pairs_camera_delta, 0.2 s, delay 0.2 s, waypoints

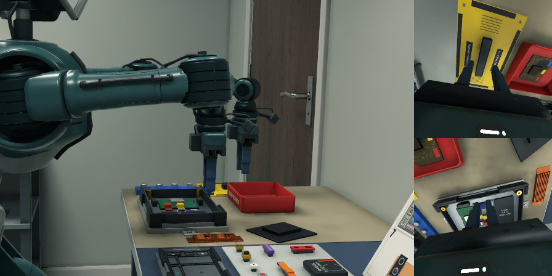R 5 103 1368, -3 99 13, 19 14 -97, 15. L 96 78 1654, -4 99 14, 20 15 -97, 41. Base. Camera 371, 3 -99 -14

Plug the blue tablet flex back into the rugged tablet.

R: position x=-34 y=+15 z=+2 rotation rx=-0.2 ry=+0.4 rz=+0.2 grip=-8 | L: position x=+0 y=+0 z=+0 | base forward=+0 left=+0 turn_left=+0.0
